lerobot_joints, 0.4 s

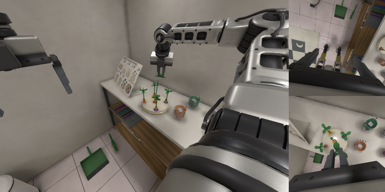R joints -10 115 12 98 -85 82 75, 412 -508 288, 17 -30 -94, -87 -48 0, 15. L joints 125 9 -95 79 124 -97 71, 404 -14 370, 0 0 -100, 0 -100 0, 110. Torso joints 411. Base. Head -45 35. Camera 103 -62 501, 58 -58 -57, -71 -71 0
{"right_j1.pos": -10.0, "right_j2.pos": 115.1, "right_j3.pos": 11.9, "right_j4.pos": 98.1, "right_j5.pos": -84.8, "right_j6.pos": 81.9, "right_j7.pos": 75.2, "right_grip.pos": 13, "left_j1.pos": 125.0, "left_j2.pos": 9.1, "left_j3.pos": -95.1, "left_j4.pos": 79.4, "left_j5.pos": 123.9, "left_j6.pos": -96.9, "left_j7.pos": 70.9, "left_grip.pos": 100, "t1.pos": 410.6, "forward.pos": 0.0, "left.pos": 0.0, "turn_left.pos": 0.0, "pan.pos": -45.0, "tilt.pos": 34.9}

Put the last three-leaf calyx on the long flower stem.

{"right_j1.pos": -5.1, "right_j2.pos": 111.9, "right_j3.pos": 9.0, "right_j4.pos": 100.2, "right_j5.pos": -87.0, "right_j6.pos": 83.1, "right_j7.pos": 72.1, "right_grip.pos": 0, "left_j1.pos": 125.0, "left_j2.pos": 9.0, "left_j3.pos": -95.1, "left_j4.pos": 79.4, "left_j5.pos": 123.9, "left_j6.pos": -96.9, "left_j7.pos": 70.9, "left_grip.pos": 100, "t1.pos": 410.6, "forward.pos": 0.3, "left.pos": 0.0, "turn_left.pos": 0.0, "pan.pos": -45.0, "tilt.pos": 34.9}
